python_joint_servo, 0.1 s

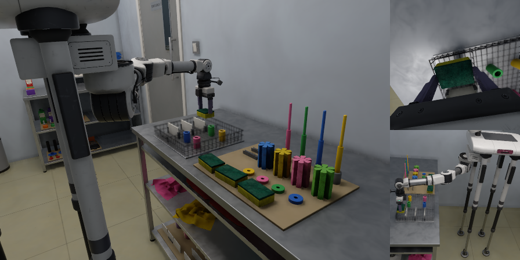R joints -62 98 101 56 77 85 8, 789 383 107, 0 0 -100, 1 -100 0, 81. Torso joints 628. Base. Camera 66 -739 471, 47 81 -33, 85 -52 -5
arm.servo_j([-1.085, 1.710, 1.767, 0.970, 1.341, 1.490, 0.134])
arm.gripper.move(0.081)
torso.move(0.628)
base.move(0.000, 0.000, 0.000)

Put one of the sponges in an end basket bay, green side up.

arm.servo_j([-1.084, 1.707, 1.771, 0.970, 1.346, 1.482, 0.132])
arm.gripper.move(0.080)
